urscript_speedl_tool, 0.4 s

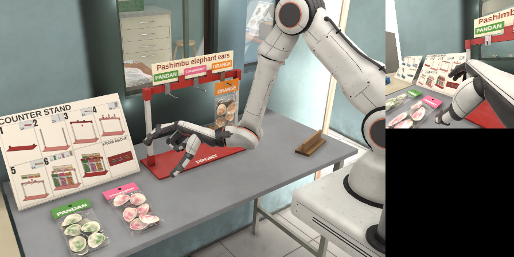R -109 599 1050, -75 60 -26, -61 -49 63, 122, tips 22 -5 176, 34 138 178, 9 138 178, -14 57 94, -30 55 85. Base. Camera 722, 0 43 90, 100 1 0

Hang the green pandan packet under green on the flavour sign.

speedl(in_tool([0.082, 0.007, 0.122, 0.53, -0.03, -0.49]), a=5)
rq_move(27)
set_thumb([0.000, 0.000, 0.000])
set_index([0.000, 0.000, 0.000])
set_middle([0.000, 0.000, 0.000])
set_ring([0.000, 0.000, 0.000])
set_little([0.000, 0.000, 0.000])
set_base([0.000, 0.000, 0.000])
